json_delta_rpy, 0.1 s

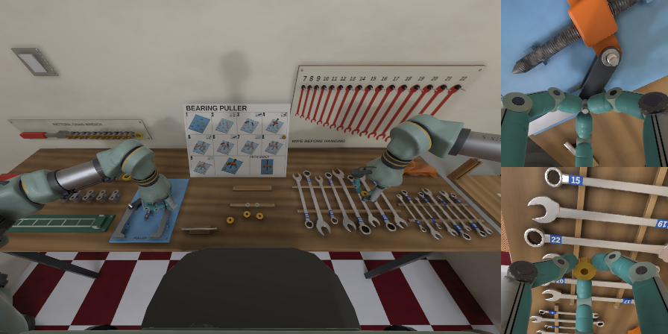R 440 -383 101, 0 0 -100, 92 -40 0, 19, tips 0 -17 146, 15 9 146, -16 9 146. L 430 298 38, 0 0 -100, 100 0 0, 9, tips 0 13 132, 10 -6 133, -12 -7 133. Base. Head 0 46. Camera 121 0 568, 69 0 -73, 0 -100 0

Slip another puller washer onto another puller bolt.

{"right": {"grip": 0.03}, "left": {"grip": 0.00}}
